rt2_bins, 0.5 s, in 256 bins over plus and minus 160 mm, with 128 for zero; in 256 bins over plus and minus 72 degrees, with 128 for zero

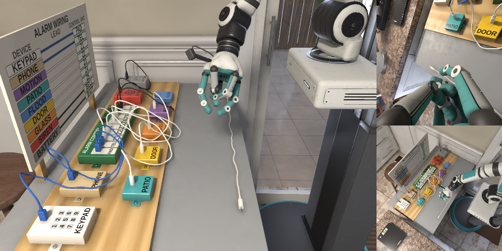R 424 241 1030, 21 62 -76, -50 -60 -63, 22, tips 0 32 88, 14 -5 147, -6 -9 126, -8 11 146, 18 4 103. Base. Camera 459 944 1377, 4 -87 -49, -100 -4 -1

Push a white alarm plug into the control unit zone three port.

0 90 186 45 128 145 128 213 128 128 128 128 128 128 128 128 128 128 128 128 128 128 128 128 128 128
